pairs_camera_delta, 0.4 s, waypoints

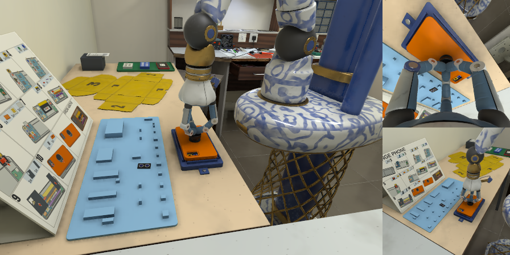R 10 13 633, -4 88 47, 45 44 -78, 0, tips 0 -9 134, 6 3 134, -7 4 134. Base. Camera 360, 5 -88 -47

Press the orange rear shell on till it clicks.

position x=+0 y=+6 z=+3 grip=+1 thumb thumb_x=+0 thumb_y=+4 thumb_z=-2 index index_x=-5 index_y=-3 index_z=-4 middle middle_x=+6 middle_y=-3 middle_z=-4 | base forward=+0 left=+0 turn_left=+0.0
